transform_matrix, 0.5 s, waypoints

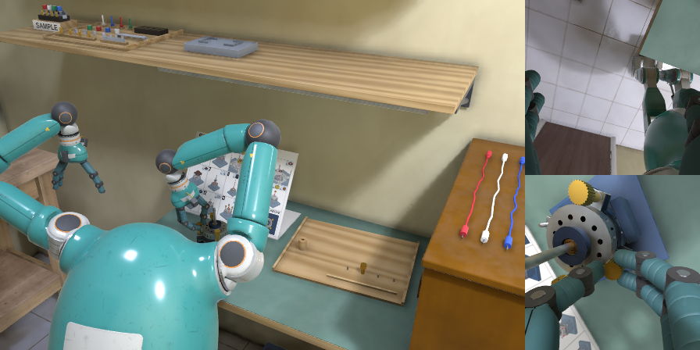R 363 -22 982, 15 -27 -95, -74 61 -29, 8, tips 0 -15 146, 12 10 145, -12 11 146. L 319 341 1094, 0 0 -100, 0 -100 0, 126, tips 0 75 145, 12 -74 147, -12 -74 147. Camera -834 -500 1815, 86 20 -46, 22 -98 0
right matrix: -0.659 -0.738 0.149 0.363 -0.744 0.610 -0.273 -0.022 0.111 -0.291 -0.950 0.982; gripper: 0.008; thumb: 0.000 -0.015 0.146; index: 0.012 0.010 0.145; middle: -0.012 0.011 0.146
left matrix: 1.000 0.000 0.000 0.319 0.000 -1.000 0.000 0.341 0.000 0.000 -1.000 1.094; gripper: 0.126; thumb: 0.000 0.075 0.145; index: 0.012 -0.074 0.147; middle: -0.012 -0.074 0.147

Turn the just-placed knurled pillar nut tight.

right matrix: 0.243 -0.958 0.151 0.365 -0.920 -0.277 -0.277 -0.020 0.307 -0.072 -0.949 0.981; gripper: 0.020; thumb: 0.000 -0.021 0.146; index: 0.012 0.018 0.146; middle: -0.012 0.019 0.146
left matrix: 1.000 0.000 0.000 0.320 0.000 -1.000 0.000 0.341 0.000 0.000 -1.000 1.095
